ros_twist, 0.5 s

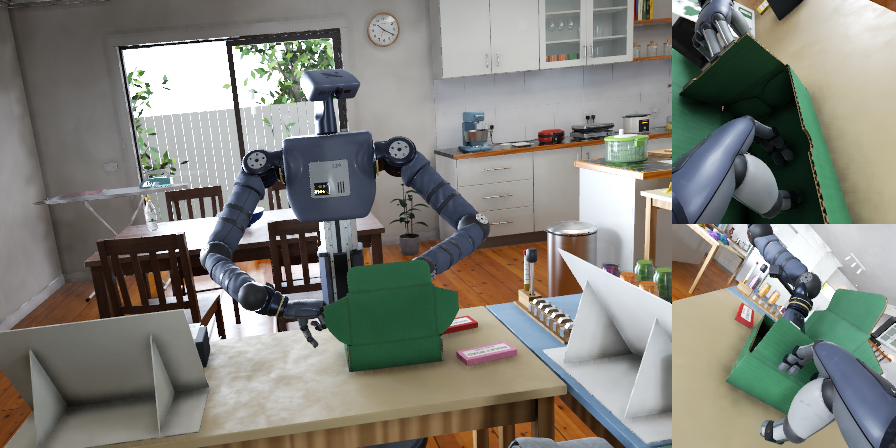R 506 -16 74, -2 45 -90, -5 89 45, 67, tips 15 4 124, 23 85 126, 6 87 125, -10 40 66, -21 39 59. L 484 143 16, 1 4 -100, -35 94 3, 35, tips 11 -13 124, 23 -62 123, 6 -64 123, -10 -43 56, -22 -42 51. Base. Camera 1851 113 659, -98 -6 -21, -4 99 -9

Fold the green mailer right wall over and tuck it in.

right_twist: {linear: {x: -0.005, y: 0.041, z: -0.003}, angular: {x: 0.16, y: 0.00, z: 0.03}}
right_gripper: {position: 0.047}
right_thumb: {thumb_x: 0.000, thumb_y: 0.015, thumb_z: 0.000}
right_index: {index_x: 0.001, index_y: -0.026, index_z: -0.001}
right_middle: {middle_x: -0.001, middle_y: -0.023, middle_z: 0.000}
right_ring: {ring_x: 0.000, ring_y: 0.000, ring_z: 0.000}
right_little: {little_x: 0.000, little_y: 0.000, little_z: 0.000}
left_twist: {linear: {x: 0.001, y: 0.000, z: 0.000}, angular: {x: 0.00, y: 0.00, z: 0.00}}
left_gripper: {position: 0.020}
left_thumb: {thumb_x: -0.001, thumb_y: 0.002, thumb_z: 0.001}
left_index: {index_x: 0.000, index_y: 0.000, index_z: 0.000}
left_middle: {middle_x: 0.000, middle_y: -0.002, middle_z: 0.002}
left_ring: {ring_x: 0.000, ring_y: 0.000, ring_z: 0.000}
left_little: {little_x: 0.000, little_y: 0.000, little_z: 0.000}
cmd_vel: {linear: {x: 0.000, y: 0.000}, angular: {z: 0.000}}
